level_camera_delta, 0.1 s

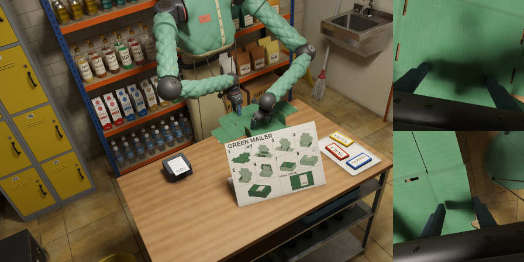R 64 1233 1699, 7 99 -14, -43 16 89, 51. L 188 1241 1560, -15 94 31, 90 0 43, 108. Base. Camera 2058, -9 62 78, 99 15 0

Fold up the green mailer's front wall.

R504486492499500499499 L499514503500500500501 B500500500
